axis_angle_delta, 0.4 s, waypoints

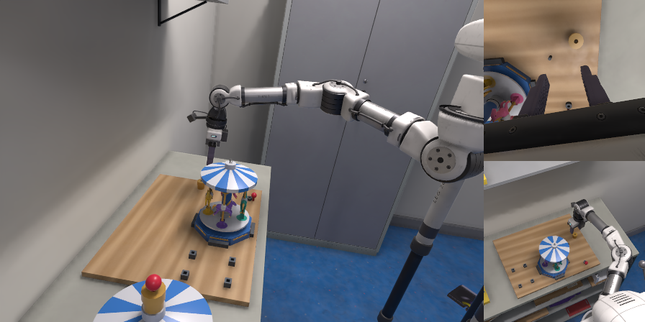R 850 -258 155, 6 1 -100, 14 -99 0, 46. Base. Camera 681 696 611, 6 -91 -42, -99 -12 12

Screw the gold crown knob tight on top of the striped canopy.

position: 3.3 -2.5 -7.0; rotation: -0.15 0.85 -0.50 4.2
